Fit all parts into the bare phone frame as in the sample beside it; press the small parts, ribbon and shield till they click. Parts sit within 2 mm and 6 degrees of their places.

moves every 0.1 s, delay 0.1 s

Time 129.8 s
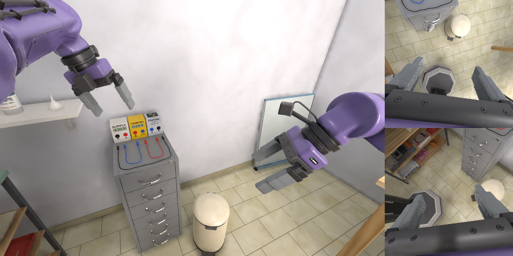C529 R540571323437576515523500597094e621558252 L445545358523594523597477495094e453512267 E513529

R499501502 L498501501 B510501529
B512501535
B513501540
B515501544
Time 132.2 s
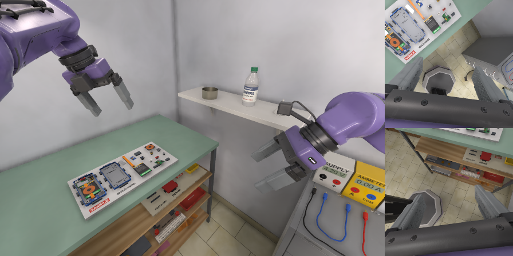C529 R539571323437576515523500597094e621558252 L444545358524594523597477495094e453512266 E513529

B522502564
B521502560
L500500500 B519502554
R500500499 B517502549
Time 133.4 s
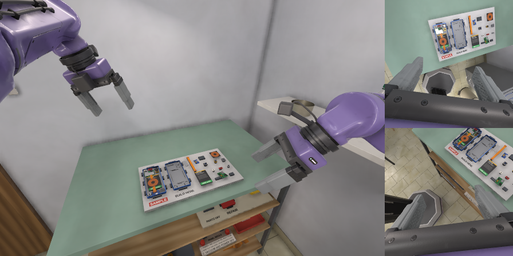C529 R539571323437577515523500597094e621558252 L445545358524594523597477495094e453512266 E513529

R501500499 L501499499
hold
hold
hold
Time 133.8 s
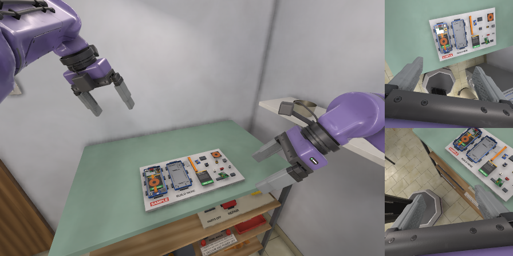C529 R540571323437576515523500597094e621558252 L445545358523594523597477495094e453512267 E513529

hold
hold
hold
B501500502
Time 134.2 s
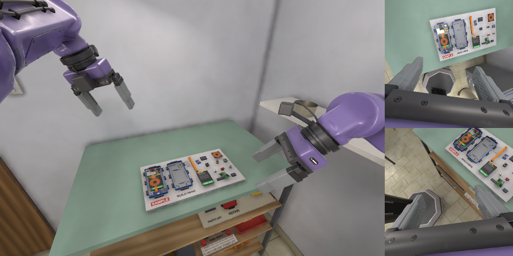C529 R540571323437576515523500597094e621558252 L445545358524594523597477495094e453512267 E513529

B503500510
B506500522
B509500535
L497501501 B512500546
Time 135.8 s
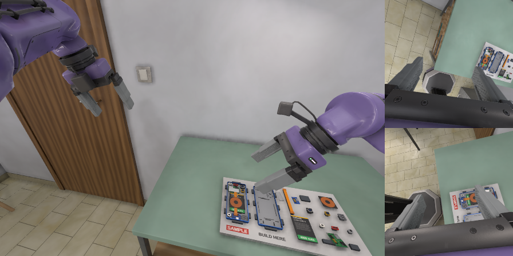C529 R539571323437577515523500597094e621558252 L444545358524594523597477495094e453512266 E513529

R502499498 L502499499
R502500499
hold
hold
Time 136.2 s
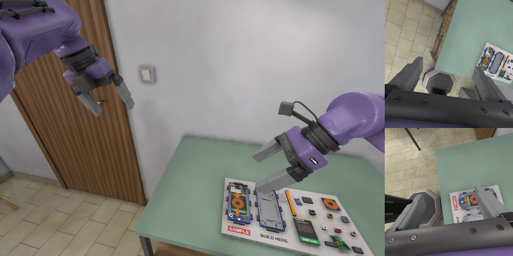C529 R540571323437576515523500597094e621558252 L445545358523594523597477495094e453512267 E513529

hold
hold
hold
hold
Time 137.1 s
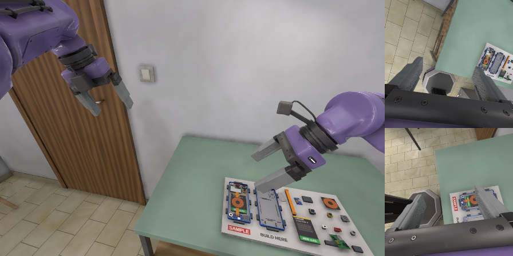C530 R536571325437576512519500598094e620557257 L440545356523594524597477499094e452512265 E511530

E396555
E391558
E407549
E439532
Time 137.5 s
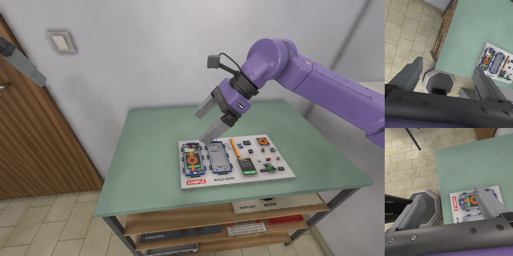C541 R499567333437576489483500599094e602553299 L398541328513594530591477533094e442507247 E490542

hold
hold
hold
hold
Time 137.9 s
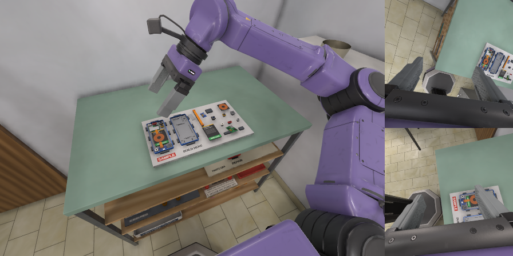C548 R477564331440576476463500593094e585551320 L379538306506594532582477552094e439505236 E478548

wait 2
R504503503500504499460
R510507506500509498460
R518513511500515498460
R526517515499519497488
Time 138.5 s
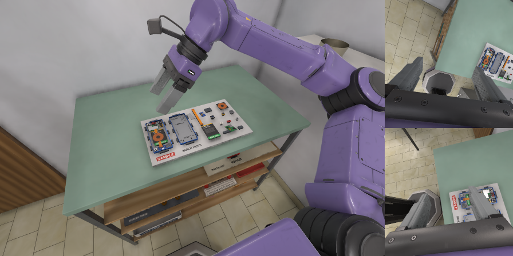C548 R478566332440577479467501595058e587551320 L379538305506594532582477552094e439505235 E478548

R533523520499522497500
R538527522499522496500
R540530523499522496500
R541531524499522496500
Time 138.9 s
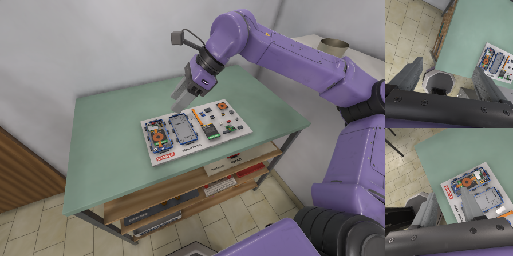C548 R492575340440580496497503600046e601557312 L379538305506594532582477552094e439505236 E478548

R540531524498522497500
R540531524498521497500
R540532523498521497500
R541533523498522496500
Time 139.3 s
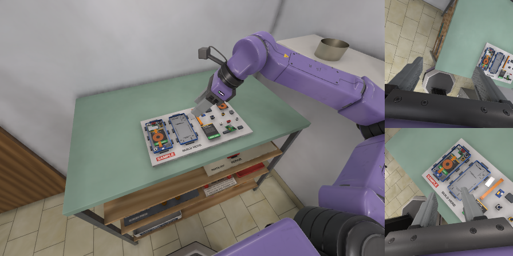C548 R507587350444582511526505597046e611564304 L379538305506594532582477552094e439505236 E478548

R540534523497522497500
R540534523497522497500
R539535522497522497500
R538536521497522498500
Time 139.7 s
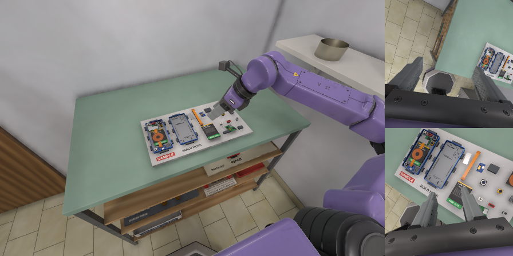C548 R520598357450584522549507587046e616568299 L379538305506594532582477552094e439505236 E478548

R535536520497522498500
R532536518497522498500
R526534515497521498500
R519529511497521499500
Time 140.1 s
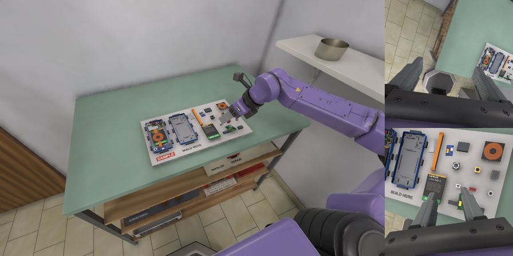C548 R535614366462587532575509566046e619573293 L379538305506594532582477552094e439505236 E478548

R512522506498517499500
R506514503498513499500
R502507501
hold
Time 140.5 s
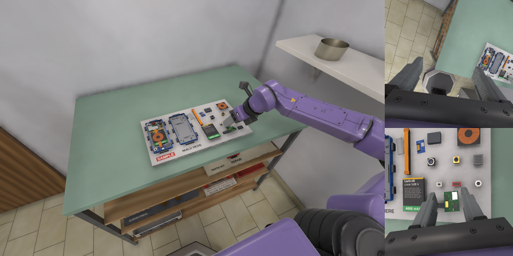C548 R540621368469588536586510550046e620574292 L379538305506594532582477552094e439505235 E478548

hold
hold
R499504499501502500500
R499508499501503501500
R500510499
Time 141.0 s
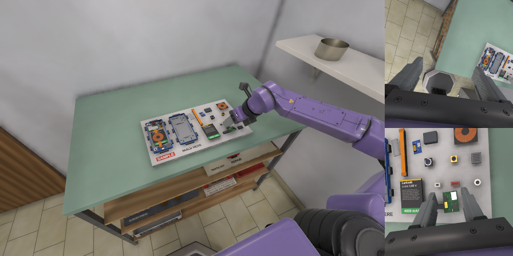C548 R540622368470588537587509548046e619574293 L379538305506594532582477552094e439505236 E478548

R500508500
R500504500
R500502500
hold
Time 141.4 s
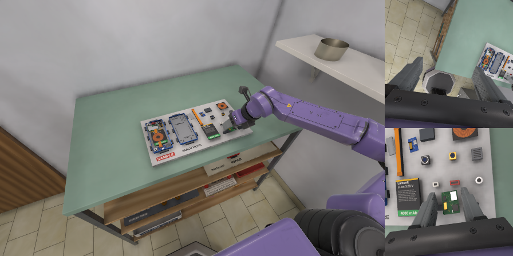C548 R540625368470588538588510546046e619574293 L379538305506594532582477552094e439505235 E478548

R500500500500500500484
hold
hold
hold
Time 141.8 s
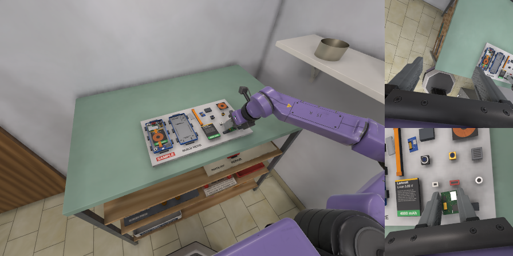C548 R540626368470588538588510546032e620574293 L379538305506594532582477552094e439505235 E478548

R500498499
R500492499
R499485500
R494484501500496500500
R488488502501492500500
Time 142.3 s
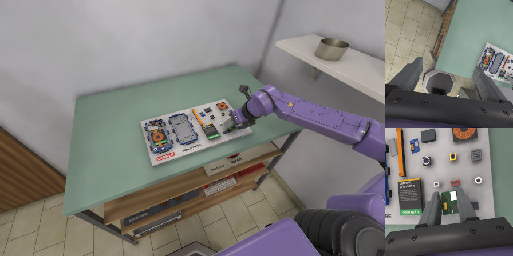C548 R539622368470588538588510546032e619574293 L379538305506594532582477552094e439505236 E478548

R480492502502486500500
R474494503503482500500
R470495504503480500500
R468496504503480500500
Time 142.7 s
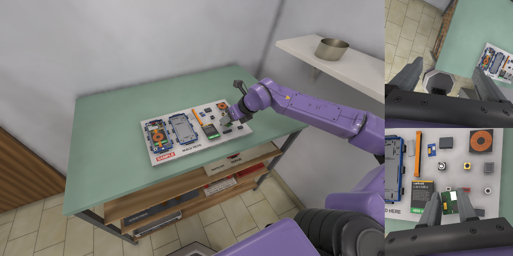C548 R532619369464587534578508562032e616571298 L379538305506594532582477552094e439505236 E478548

R467497504503480501500
R468499504503480501500
R468499504502480502500e483497520
R468500504502480502500e482500520
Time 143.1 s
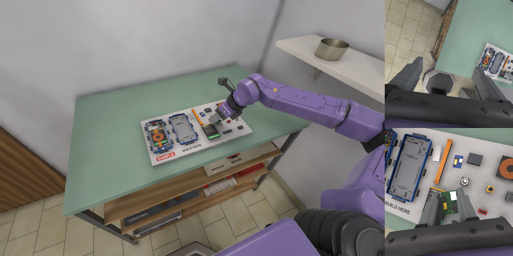C548 R519618371455585526559506581032e610568306 L379538305506594532582477552094e439505236 E478548

R468500504503480502500e480499520
R468500504503480502500
R469500503503480502500
R469501503502480502500
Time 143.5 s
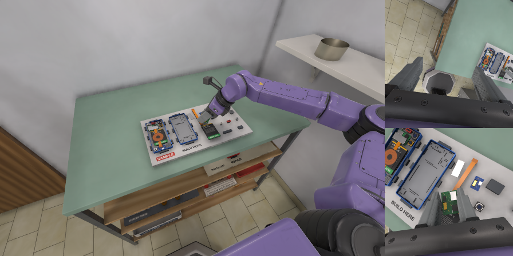C548 R507618372448584516535505593032e602567314 L379538305506594532582477552094e439505235 E478548

R469501503502480502500
R469502504502480503500
R469503504502480503500
R470503504502480502500
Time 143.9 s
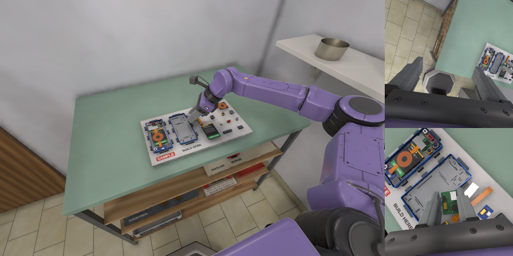C548 R495619374443582503509503600032e591568321 L379538305506594532582477552094e439505235 E478548

R471504503502480502500
R473505503501480503500
R477505502501480503500
R482506502501480503500
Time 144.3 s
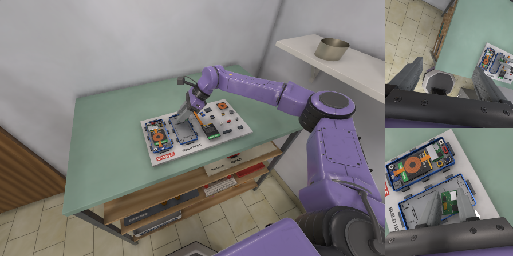C548 R484620375441580488482501598032e578570327 L379538305506594532582477552094e439505235 E478548

R489506501501484503500
R494505500501488502500
hold
R499501499
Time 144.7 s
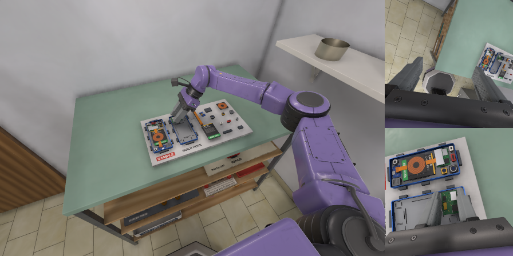C548 R480622375442579478464500593032e572571329 L379538305506594532582477552094e439505235 E478548

hold
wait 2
R501502500
R501504500500499500500
R501505500
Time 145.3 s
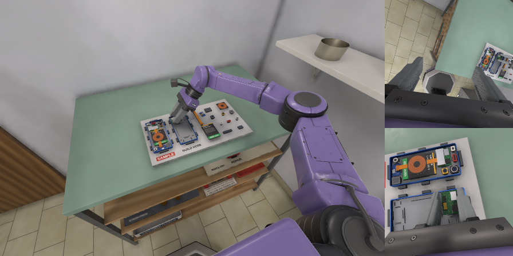C548 R480623375443579478463499593032e572572329 L379538305506594532582477552094e439505235 E478548

R501504500
R500503500
hold
R500500500
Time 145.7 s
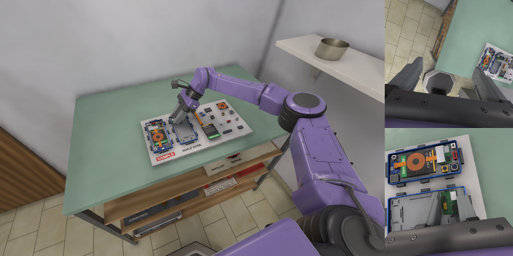C548 R480625375443579477462499592032e571572329 L379538305506594532582477552094e439505235 E478548

R500500500500500500505
hold
hold
hold
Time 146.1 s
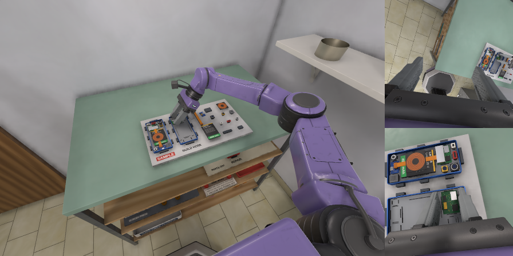C548 R480625375443579477462499592037e571572329 L379538305506594532582477552094e439505235 E478548

R500496500
R501491499
R508487497
R517486493
R529487487
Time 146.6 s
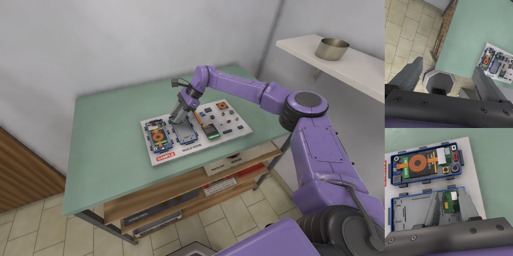C548 R482621374443579477462499592037e575570328 L379538305506594532582477552094e439505235 E478548

R539489483500500499540
R545493480500500499540
R547495479500500499540
R547499479499500499540
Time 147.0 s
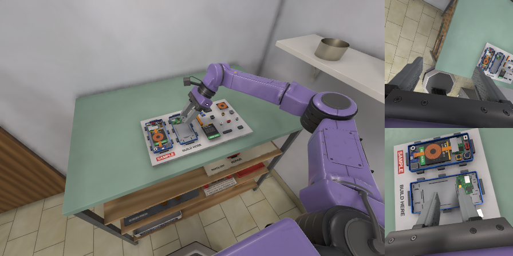C548 R494618369443579478462499593037e586569324 L379538305506594532582477552094e439505235 E478548

R545501480499500499540
R538504483499499499540
R530505487499499499516
R520507492
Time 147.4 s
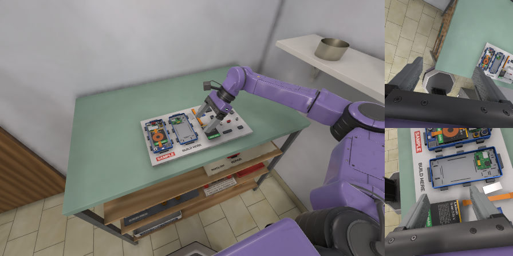C548 R512618361444579478462499593092e603570313 L379538305506594532582477552094e439505236 E478548

R511507495
R505505497
R502503499500500500500
R500501500
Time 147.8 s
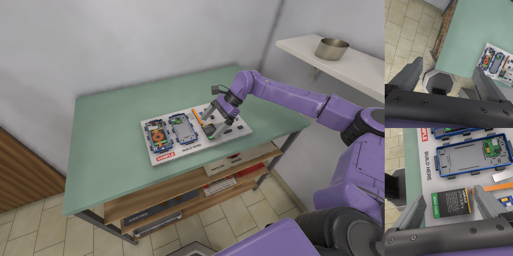C548 R517620359444580477462500593092e605570311 L379538305506594532582477552094e439505235 E478548

hold
hold
hold
R501504500
R501508499
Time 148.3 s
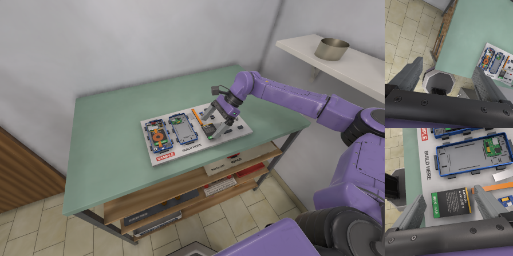C548 R517621359444580477462500593092e605570311 L379538305506594532582477552094e439505235 E478548

R501510499
R500507500
R500504500
hold
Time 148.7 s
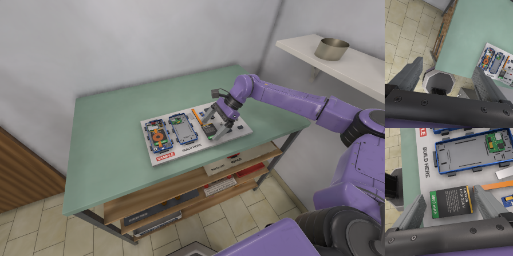C548 R517624359444580477462500593092e605571311 L379538305506594532582477552094e439505235 E478548

hold
R500500500500500500483
hold
hold
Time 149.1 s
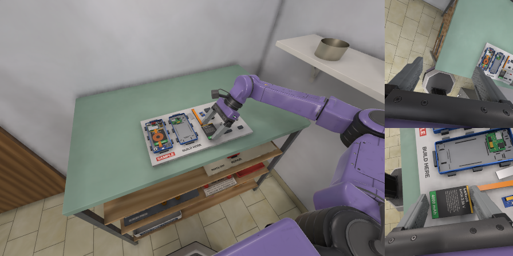C548 R517624359444580477462500593077e605571311 L379538305506594532582477552094e439505235 E478548

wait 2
R500496500500500500497
R498491500
R491488501
R482489501
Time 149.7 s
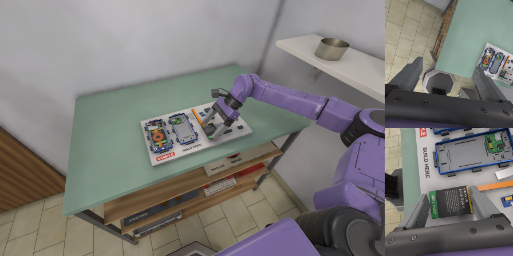C548 R517623359444580477462500593077e605571311 L379538305506594532582477552094e439505235 E478548

R469492503
R460495504
R454498505
R455501504
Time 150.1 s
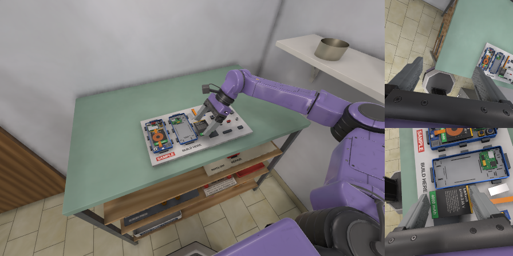C548 R504619361444580477462500592077e596569318 L379538305506594532582477552094e439505235 E478548

R461504504
R470506503
R480506502
R489506501
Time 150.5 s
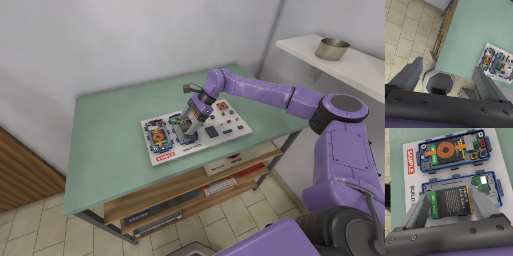C548 R491621362444580477462500592077e587569324 L379538305506594532582477552094e439505235 E478548

R495504501
hold
hold
hold
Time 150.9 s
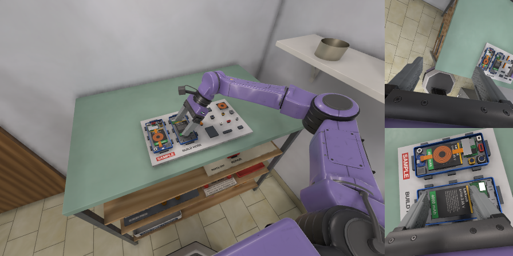C548 R488622362444580477462500593077e585570324 L379538305506594532582477552094e439505235 E478548

R501502499
R501505500
R501506500
R500504500
R500502500
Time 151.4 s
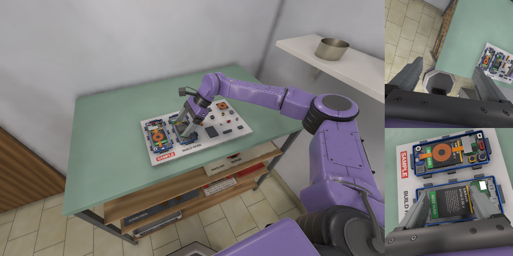C548 R489624362444580477462500593077e586570324 L379538305506594532582477552094e439505235 E478548

hold
hold
R500500499500500500505
hold
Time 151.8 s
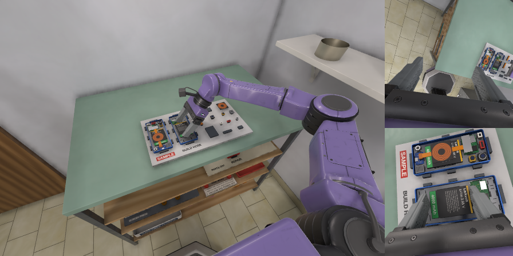C548 R489624362444580477462500593082e586570324 L379538305506594532582477552094e439505235 E478548

hold
hold
R500496500
R502491501
R508487504
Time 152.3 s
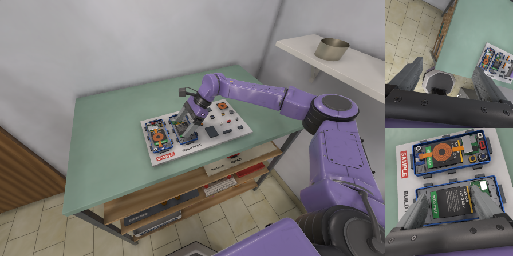C548 R489623362444580477462500593082e586570324 L379538305506594532582477552094e439505235 E478548

R517486509
R528488515
R538491520499500501460
R544493523499500501460
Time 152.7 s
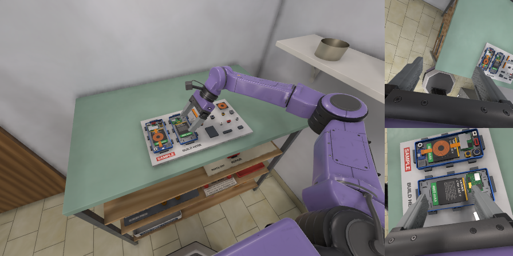C548 R496619366444580477462500593082e588569323 L379538305506594532582477552094e439505236 E478548

R546495524500500501460
R547497524500501501485
R546499524
R546501524
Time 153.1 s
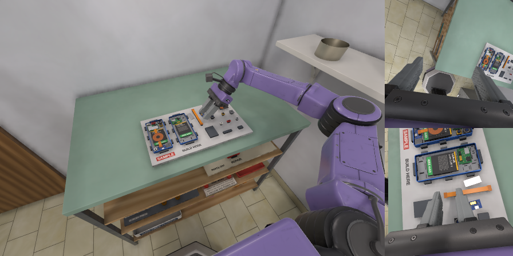C548 R514617375442578477463500593028e594568320 L379538305506594532582477552094e439505235 E478548

R543502523500500500500
R536504519
R528506515500500501500
R519507510
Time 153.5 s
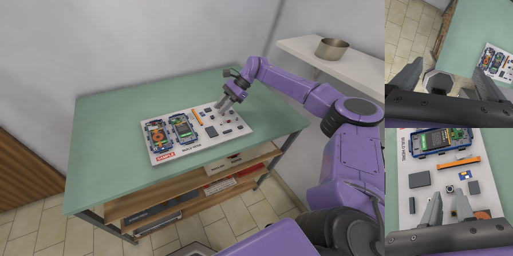C548 R530618384441578477463500593028e594569319 L379538305506594532582477552094e439505235 E478548

R511507506
R504505502
hold
R500500500
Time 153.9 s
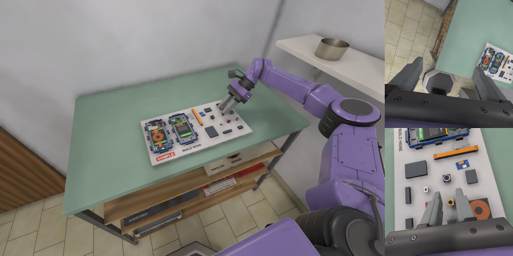C548 R533620385441577477463499593028e594570319 L379538305506594532582477552094e439505235 E478548

hold
hold
R500504500499499500500
R500508499
R500509499
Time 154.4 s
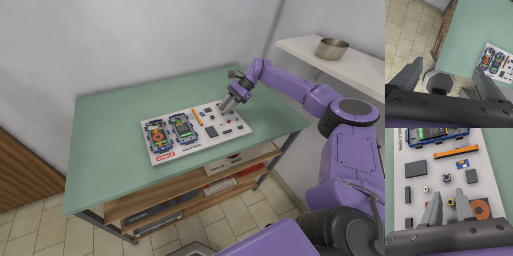C548 R533622386441577476462500593028e593570320 L379538305506594532582477552094e439505236 E478548

R500507500500499500500
R500504500
R500502500
R500501500
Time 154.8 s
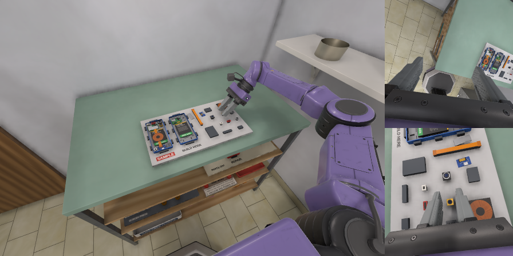C548 R533623385441577475461500592028e593571320 L379538305506594532582477552094e439505235 E478548

R500500500500500500483
hold
hold
hold
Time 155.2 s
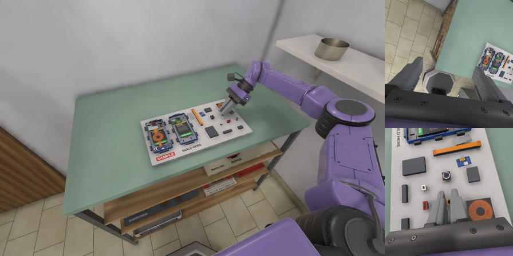C548 R533624385441577475461500592013e593571320 L379538305506594532582477552094e439505235 E478548

hold
R500496500
R498491499
R490487498
R479487496
R464489494
